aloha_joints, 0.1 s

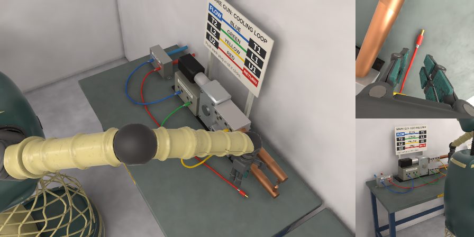R joints 131 38 7 77 -37 -56 69, 811 -582 105, -2 1 -100, -95 -30 1, 36. Torso joints 646. Camera 228 -1034 1321, 34 54 -78, 85 -52 1
[2.286, 0.670, 0.127, 1.348, -0.640, -0.983, 1.211, 0.32, 0.646]

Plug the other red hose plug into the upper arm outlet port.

[2.229, 0.680, 0.133, 1.307, -0.644, -0.960, 1.222, 0.32, 0.646]
